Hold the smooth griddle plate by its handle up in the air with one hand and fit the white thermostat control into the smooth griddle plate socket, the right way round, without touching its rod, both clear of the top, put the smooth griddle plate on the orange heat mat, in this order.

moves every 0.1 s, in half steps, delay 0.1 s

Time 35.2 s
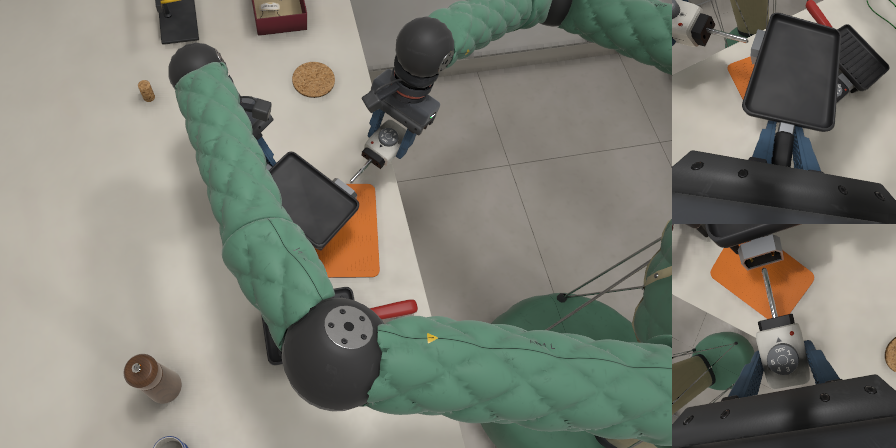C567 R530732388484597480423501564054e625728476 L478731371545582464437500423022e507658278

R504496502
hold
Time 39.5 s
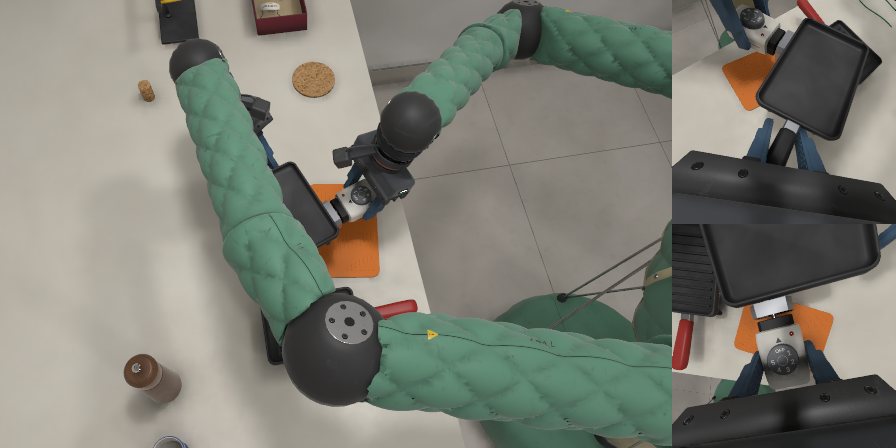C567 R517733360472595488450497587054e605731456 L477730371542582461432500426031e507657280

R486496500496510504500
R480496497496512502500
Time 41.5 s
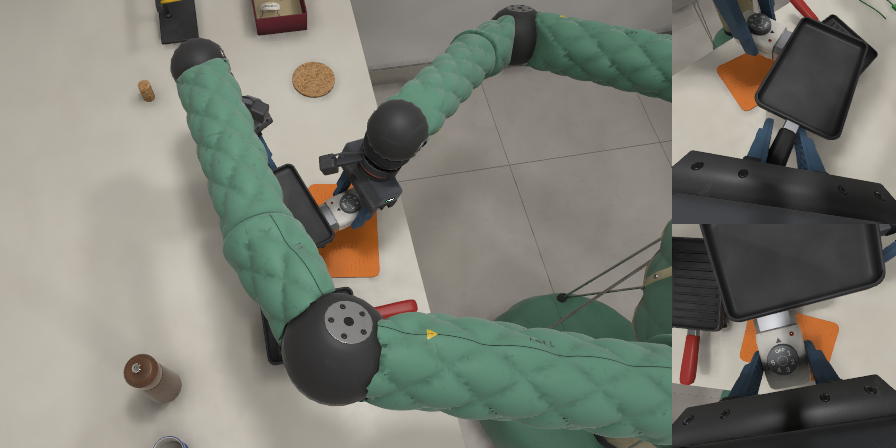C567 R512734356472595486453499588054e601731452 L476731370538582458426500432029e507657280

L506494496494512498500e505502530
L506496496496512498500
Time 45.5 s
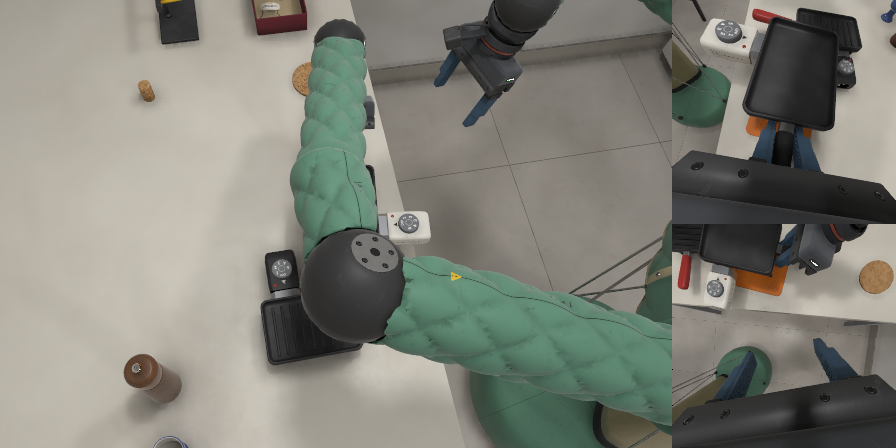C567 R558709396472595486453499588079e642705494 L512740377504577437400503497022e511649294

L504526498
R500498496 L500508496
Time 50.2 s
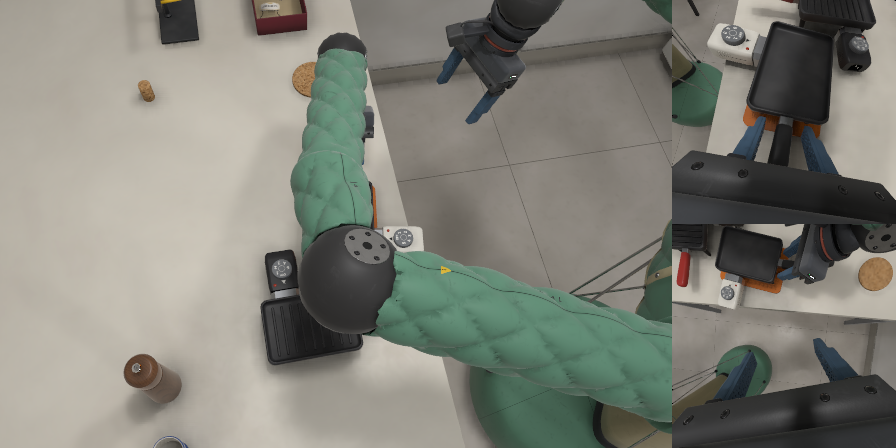C567 R558709396473595486453499588079e642705495 L511744382503579438400502498050e511651298

L500420518520498499500e504470484
L500424508526498501500
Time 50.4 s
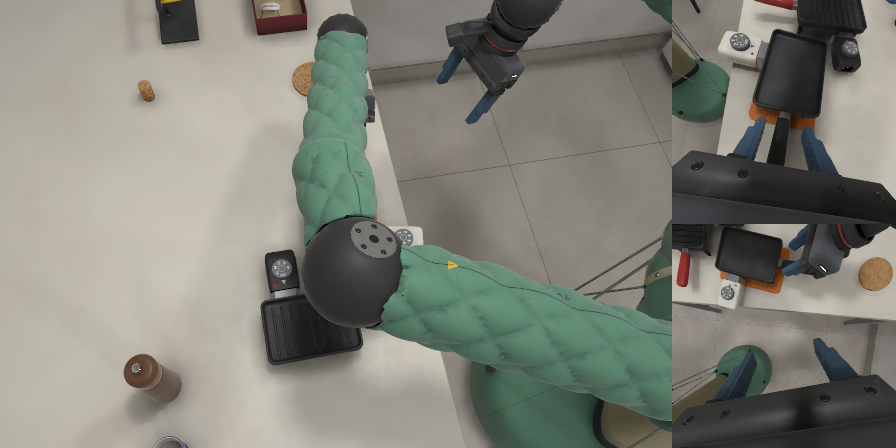C567 R558709396473595486453499588079e642705495 L511736385503582443400502498050e512647295

L500434504526500501500
L500450502520500499500
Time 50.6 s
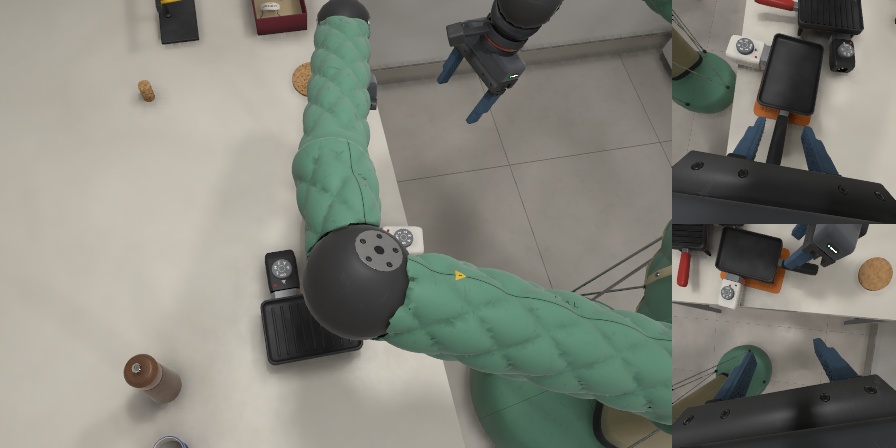C567 R558709396473595486453499588079e642705495 L511728386503587451400502498050e512643289

L502466502512500500500
L502482500506500500500
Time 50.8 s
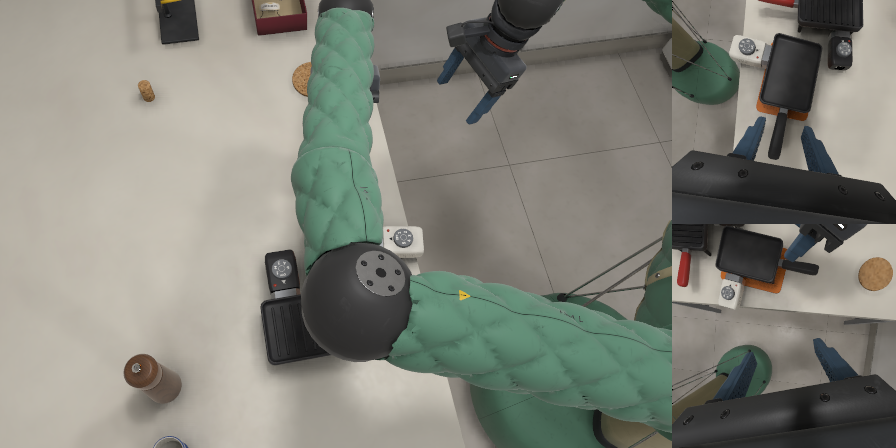C567 R558708396473595486453499588079e643705495 L511724386503590457400502498050e511642286

hold
hold
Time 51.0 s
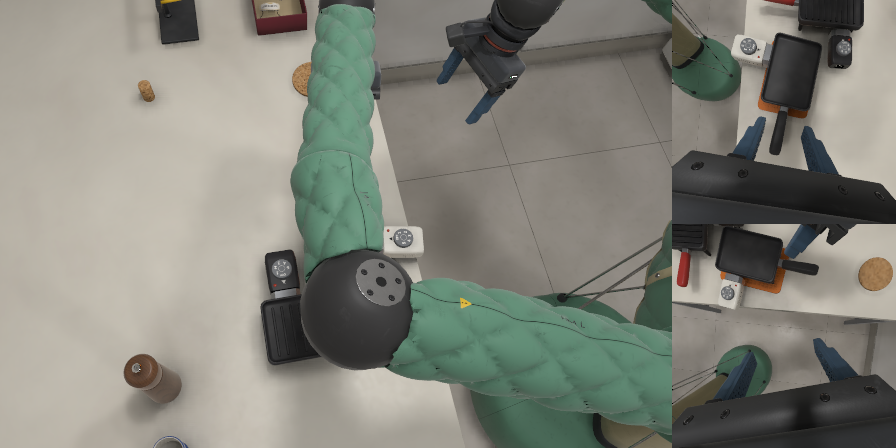C567 R558709396473595486453499588079e643705495 L511722386503591459400502499050e511642285

L502496498
hold
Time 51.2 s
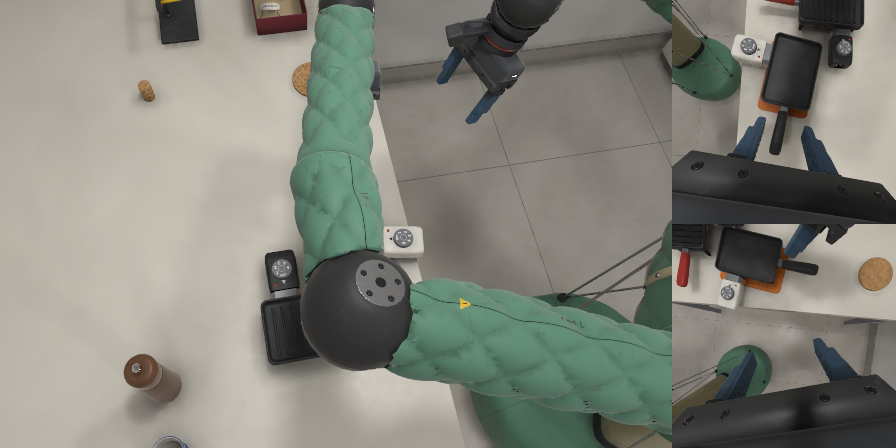C567 R557709396473595486453499588079e642705495 L511722386503591459400502498050e511642286

hold
hold
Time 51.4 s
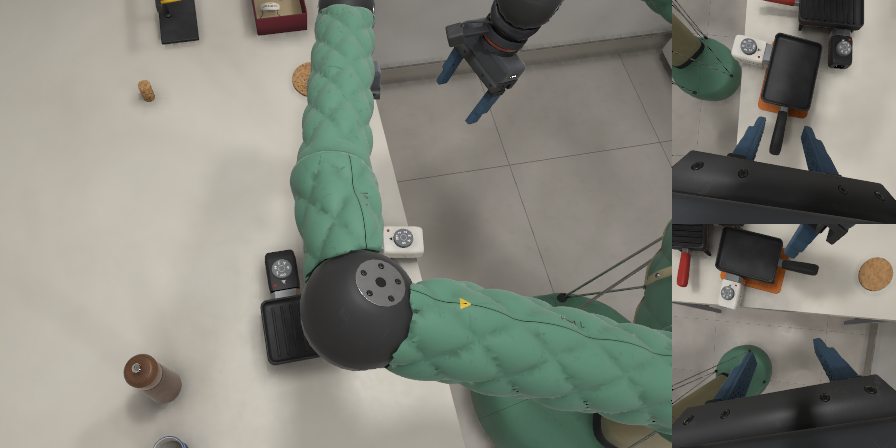C567 R558709396473595486453499588079e642705495 L511722386503591459400502498050e511642285

L500498498
hold
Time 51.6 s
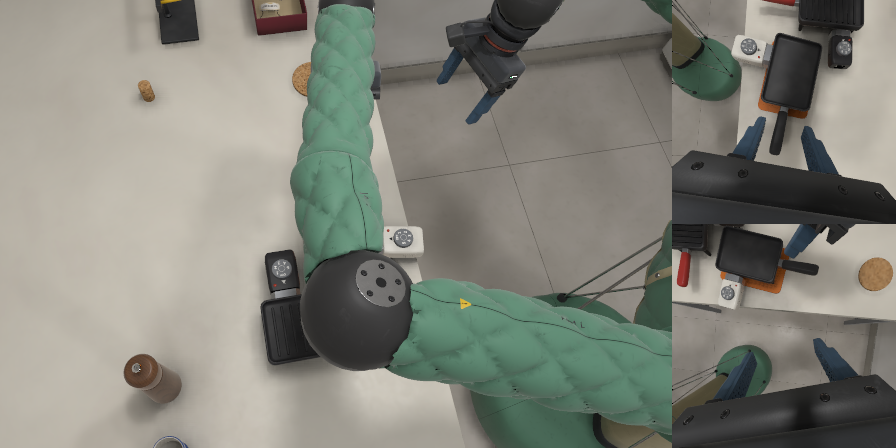C567 R558709396473595486453499588079e642705495 L511722386503591458400502498050e511642286

hold
hold
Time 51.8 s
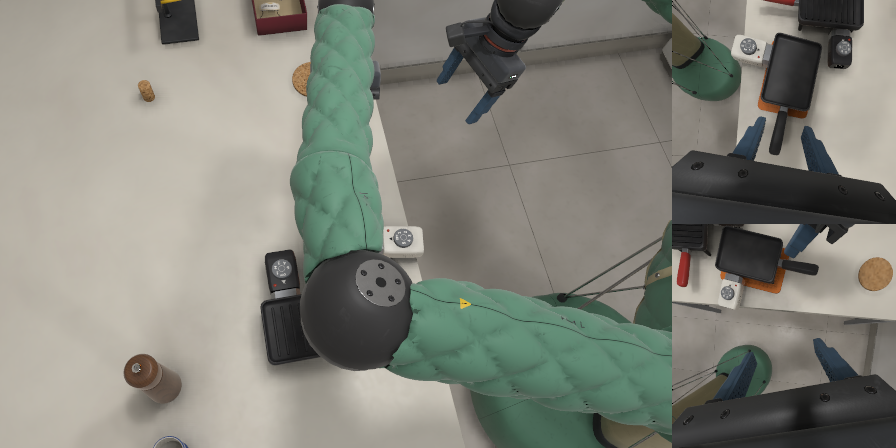C567 R558709396473595486453499588079e642705495 L511722386503591458400502498050e511642286

done
